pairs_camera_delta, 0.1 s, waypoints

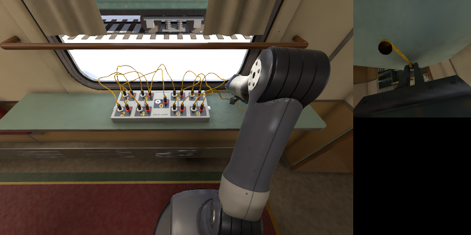R 420 -31 675, 79 45 40, 13 -77 62, 13. Base. Head 0 50. Camera 521, 0 -65 -76

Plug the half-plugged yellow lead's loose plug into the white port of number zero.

position x=-7 y=-15 z=-15 rotation rx=+5.0 ry=-0.8 rz=+6.7 grip=-13 | base forward=+0 left=+0 turn_left=+0.0
